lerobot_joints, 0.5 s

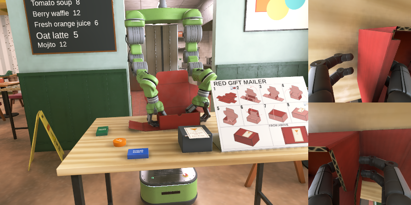R joints -8 -13 71 27 51 -117 137, 455 -88 4, -19 19 -96, -1 -98 -19, 0, tips 19 -8 128, 18 4 128, -18 9 130, -18 -6 130. L joints -3 -24 72 43 52 -116 134, 451 120 16, -6 -23 -97, 4 -97 23, 27, tips 19 22 130, 18 -21 130, -18 -21 130, -18 24 130. Torso joints 720. Base. Camera 1500 -174 368, -97 6 -22, 7 100 -4
{"right_j1.pos": -8.4, "right_j2.pos": -12.8, "right_j3.pos": 71.2, "right_j4.pos": 27.5, "right_j5.pos": 51.4, "right_j6.pos": -116.8, "right_j7.pos": 137.1, "right_grip.pos": 0, "right_thumb_x.pos": 18.9, "right_thumb_y.pos": -8.3, "right_thumb_z.pos": 128.4, "right_index_x.pos": 18.4, "right_index_y.pos": 4.2, "right_index_z.pos": 127.9, "right_middle_x.pos": -18.4, "right_middle_y.pos": 9.1, "right_middle_z.pos": 129.9, "right_ring_x.pos": -18.4, "right_ring_y.pos": -5.7, "right_ring_z.pos": 129.6, "left_j1.pos": -2.8, "left_j2.pos": -23.7, "left_j3.pos": 72.0, "left_j4.pos": 43.3, "left_j5.pos": 52.4, "left_j6.pos": -116.0, "left_j7.pos": 134.3, "left_grip.pos": 21, "left_thumb_x.pos": 18.7, "left_thumb_y.pos": 21.9, "left_thumb_z.pos": 130.1, "left_index_x.pos": 18.4, "left_index_y.pos": -21.2, "left_index_z.pos": 130.1, "left_middle_x.pos": -18.4, "left_middle_y.pos": -21.2, "left_middle_z.pos": 130.2, "left_ring_x.pos": -18.4, "left_ring_y.pos": 24.2, "left_ring_z.pos": 130.4, "t1.pos": 720.0, "forward.pos": 0.0, "left.pos": 0.0, "turn_left.pos": 0.0}

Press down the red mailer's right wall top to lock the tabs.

{"right_j1.pos": -8.0, "right_j2.pos": -11.6, "right_j3.pos": 69.5, "right_j4.pos": 26.4, "right_j5.pos": 52.2, "right_j6.pos": -116.4, "right_j7.pos": 136.3, "right_grip.pos": 0, "right_thumb_x.pos": 18.7, "right_thumb_y.pos": 4.1, "right_thumb_z.pos": 120.0, "right_index_x.pos": 18.4, "right_index_y.pos": -14.0, "right_index_z.pos": 115.6, "right_middle_x.pos": -18.4, "right_middle_y.pos": -11.6, "right_middle_z.pos": 114.9, "right_ring_x.pos": -18.4, "right_ring_y.pos": 13.2, "right_ring_z.pos": 114.7, "left_j1.pos": -1.3, "left_j2.pos": -27.9, "left_j3.pos": 84.5, "left_j4.pos": 42.1, "left_j5.pos": 59.7, "left_j6.pos": -127.3, "left_j7.pos": 141.2, "left_grip.pos": 17, "left_thumb_x.pos": 18.4, "left_thumb_y.pos": 17.9, "left_thumb_z.pos": 128.8, "left_index_x.pos": 18.4, "left_index_y.pos": -16.2, "left_index_z.pos": 128.6, "left_middle_x.pos": -18.4, "left_middle_y.pos": -15.7, "left_middle_z.pos": 128.3, "left_ring_x.pos": -18.4, "left_ring_y.pos": 16.0, "left_ring_z.pos": 128.6, "t1.pos": 719.4, "forward.pos": 0.0, "left.pos": 0.0, "turn_left.pos": 0.0}
